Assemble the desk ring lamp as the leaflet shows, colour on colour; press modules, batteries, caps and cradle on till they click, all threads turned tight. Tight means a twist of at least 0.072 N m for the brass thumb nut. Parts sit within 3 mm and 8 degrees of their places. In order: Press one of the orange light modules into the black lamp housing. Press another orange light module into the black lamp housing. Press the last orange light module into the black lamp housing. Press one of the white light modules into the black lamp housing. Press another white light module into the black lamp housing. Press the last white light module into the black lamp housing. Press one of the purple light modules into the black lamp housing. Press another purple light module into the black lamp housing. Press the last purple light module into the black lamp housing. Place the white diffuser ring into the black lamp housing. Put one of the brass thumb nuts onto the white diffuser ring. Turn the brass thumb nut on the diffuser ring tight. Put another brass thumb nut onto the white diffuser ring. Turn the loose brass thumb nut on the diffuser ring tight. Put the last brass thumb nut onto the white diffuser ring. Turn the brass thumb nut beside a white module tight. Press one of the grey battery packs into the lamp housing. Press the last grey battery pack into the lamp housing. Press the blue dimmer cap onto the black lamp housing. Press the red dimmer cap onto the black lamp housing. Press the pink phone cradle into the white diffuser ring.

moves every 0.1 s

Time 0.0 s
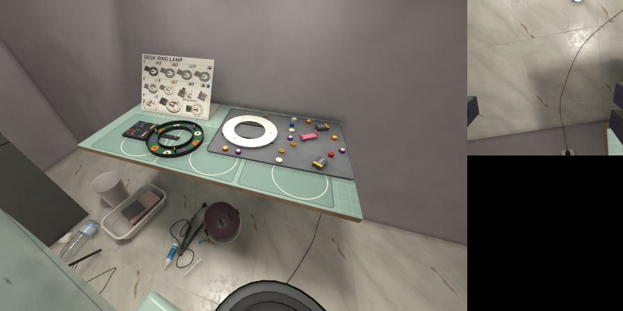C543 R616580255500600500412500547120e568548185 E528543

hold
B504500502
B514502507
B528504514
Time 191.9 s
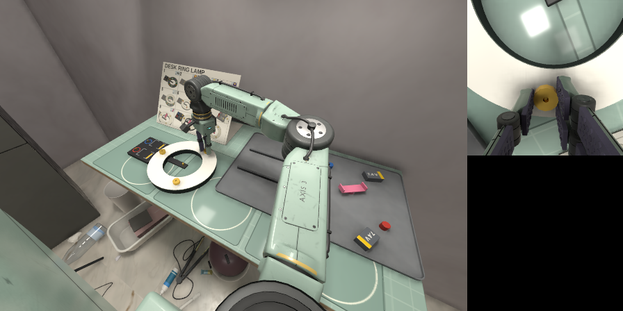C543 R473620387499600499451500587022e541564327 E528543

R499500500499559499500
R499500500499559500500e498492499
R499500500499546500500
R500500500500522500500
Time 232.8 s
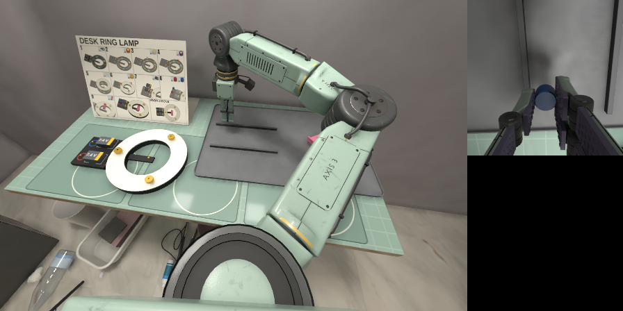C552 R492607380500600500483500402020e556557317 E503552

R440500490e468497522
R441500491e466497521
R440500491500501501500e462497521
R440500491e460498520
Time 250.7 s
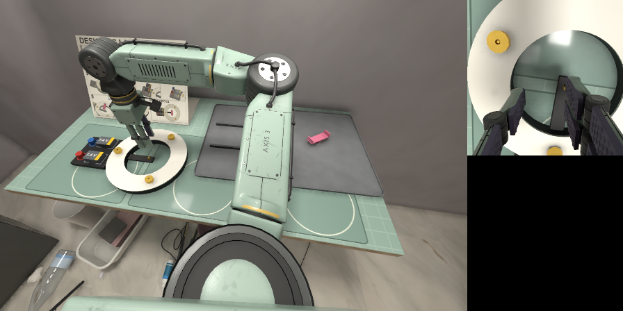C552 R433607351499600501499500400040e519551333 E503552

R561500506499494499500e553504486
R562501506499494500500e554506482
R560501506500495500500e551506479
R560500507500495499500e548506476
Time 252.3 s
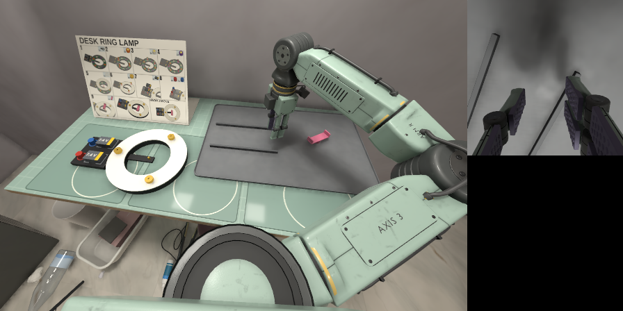C552 R538607361500600500531500405040e582562286 E503552

R560500506500495500500e508497480
R559501506500494500500e507504484
R559501506500494499500e505503488
R556500506500495499500e503502492
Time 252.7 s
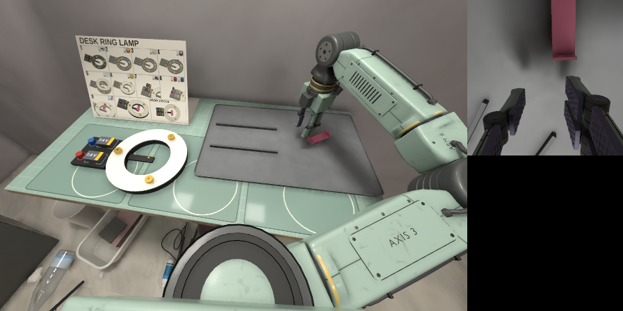C552 R564607364499600500539500408040e585562278 E503552

R550501505500496499500e502503495
R538503504500497499500e501503499
R524504503e501504498
R511503502501499499500e501502499
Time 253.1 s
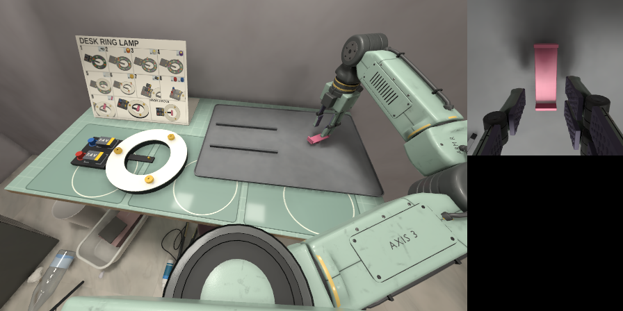C552 R579609365499600500543500410040e586564277 E503552

R505502501
hold
R500500501500500500500
R499500501
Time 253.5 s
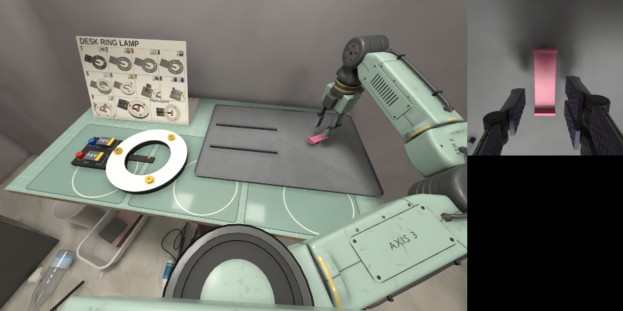C552 R579609366500600500543500410040e586564277 E503552

hold
R500501500
R501508500
R501517501
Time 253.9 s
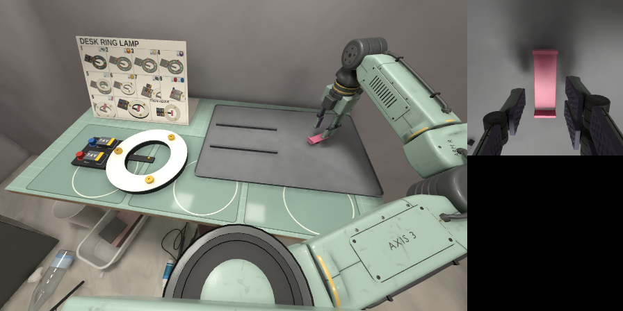C552 R580611366500600500543500410040e586565277 E503552

R501522501
R501521500
R500518500e501506499
R500515500500500500476
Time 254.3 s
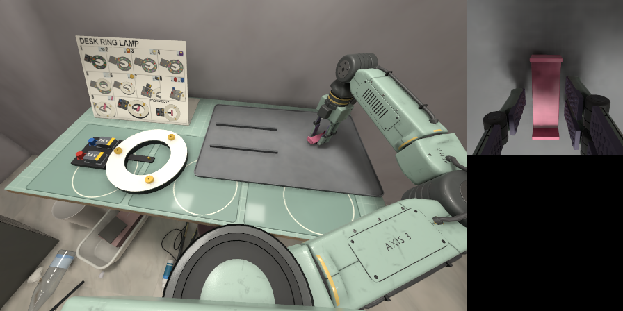C552 R580620366500600500543500410040e587569277 E503552

R500509500
hold
hold
hold
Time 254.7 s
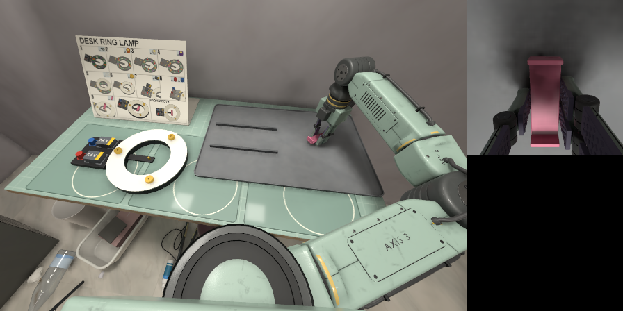C552 R580621366500600500543500410027e587570276 E503552

hold
hold
hold
R500498500
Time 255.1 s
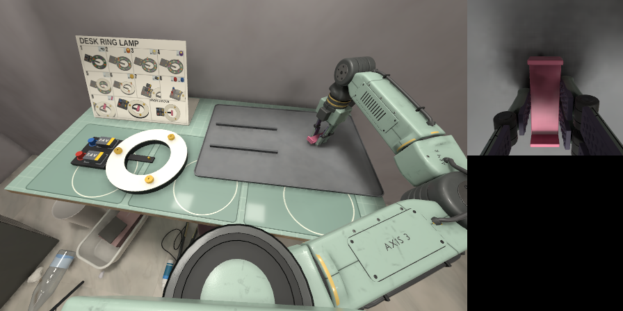C552 R580621366500600500543500410027e587570276 E503552

R499488500
R495477499500499500500
R482470497500497500500
R467470495500494500500e497482502
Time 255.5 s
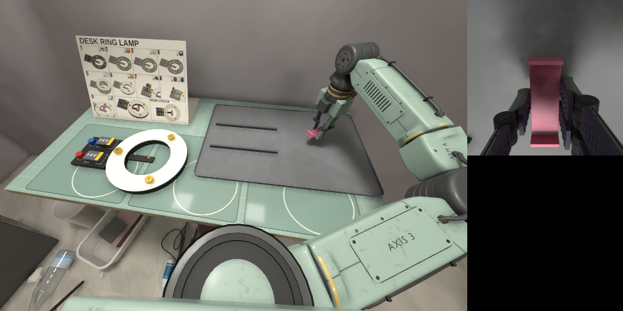C552 R574611365500600501546500411027e586567277 E503552

R454480493499491500500e497486502
R444490492499490500500e497493505
R441498492500490500500e496498510
R439500492500489501500e495499513
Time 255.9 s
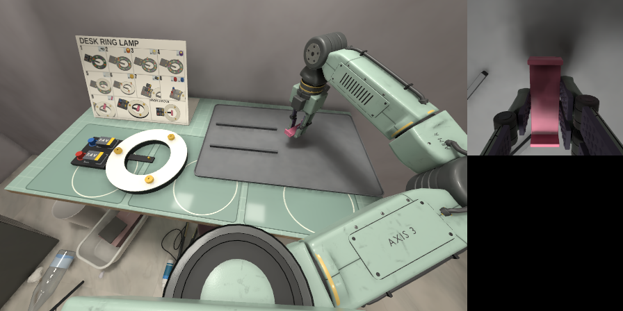C552 R551607362501600501558500419027e585562279 E503552

R439500491499489501500e493498517
R439500491499489501500e491499521
R440501492500489501500e489498523
R441501492500489501500e487497525
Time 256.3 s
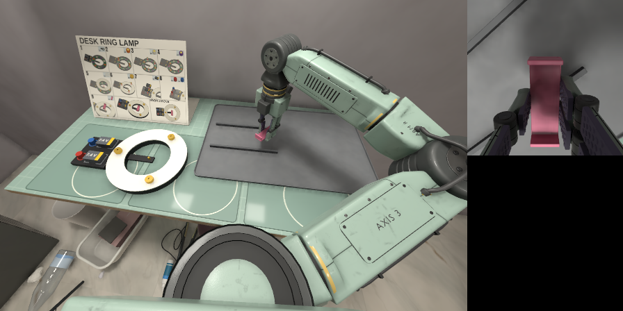C552 R525607358501600500571500430027e581561287 E503552

R441500491500489501500e484497528
R441500491500489501500e481496530
R441500492500489501500e478494531
R441500492500489501500e474495533
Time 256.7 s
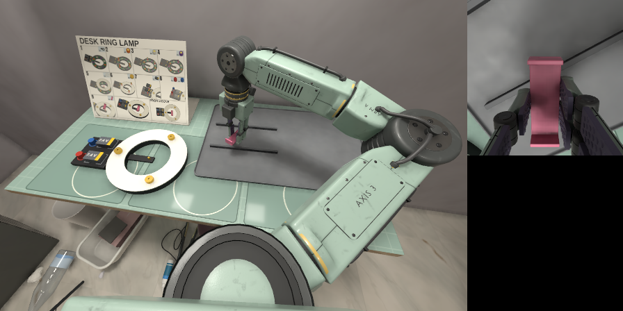C552 R499607354500600500582500442027e573559300 E503552

R440500491500489500500e471498535
R442500492500490500500e467495534
R441500492500489501500e464495533
R440500492500489501500e461496532
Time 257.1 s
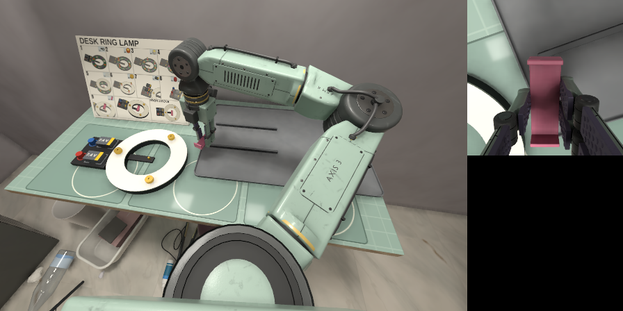C552 R473607350500600500590500457027e559556315 E503552

R440500491500489501500e457497531
R442500491500489501500e454498528
R441500491500489501500e450498526
R443500492500490500500e450497522
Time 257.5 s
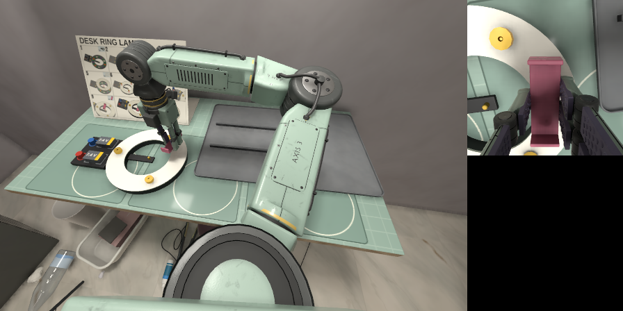C552 R448607346501600500596499472027e538555328 E503552

R446500492500490500500e452498518
R449501493500491501500e455500514
R463504495501494501500
R477505497501496501500
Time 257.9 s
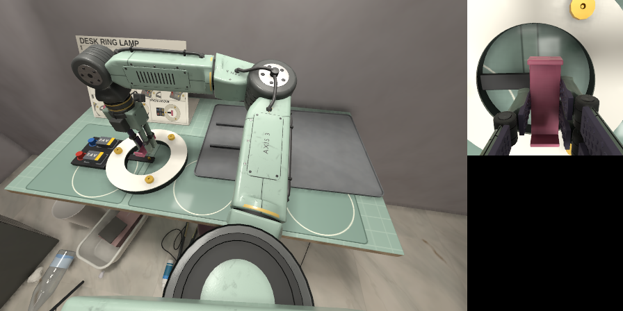C552 R429609343501600500599499483027e519555334 E503552

R489504499500497501500
R496502500
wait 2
R500500500
hold
R500501500
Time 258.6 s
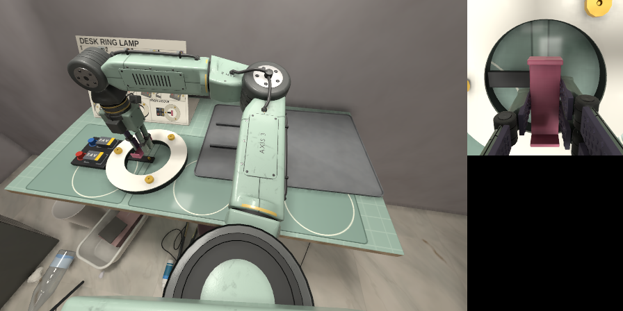C552 R427609343500600500599500485027e516556335 E503552

R500510499
R500519499
R500522499e502507501
R500518500
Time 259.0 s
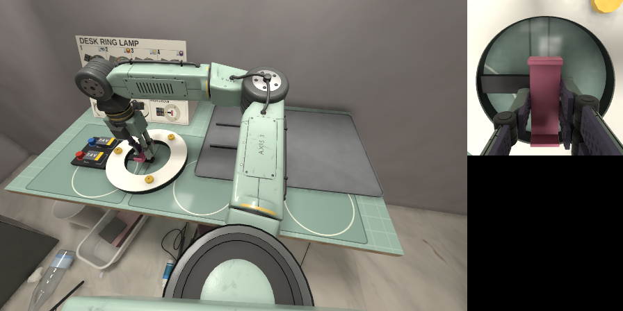C552 R426616343500600500599500485027e516559335 E503552

R500514500
R500512500
R500511500
R500511500
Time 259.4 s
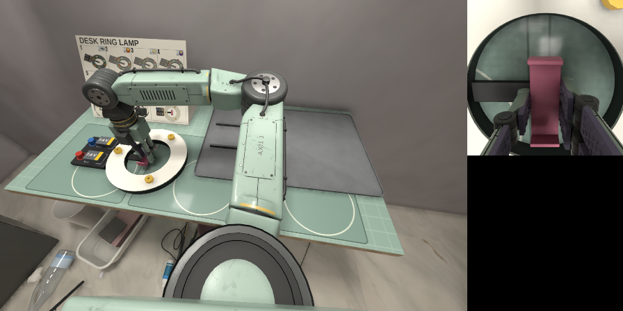C552 R426620343500600500599500485027e516561336 E503552

hold
hold
R500504500
R500499500
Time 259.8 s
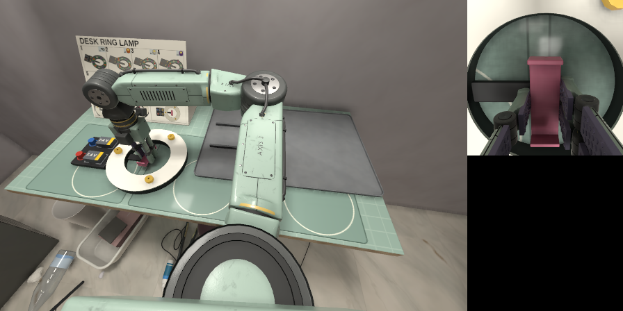C552 R426620343500600500599500485027e516561336 E503552

R500497500
hold
hold
R500498500
R500500500500501500510
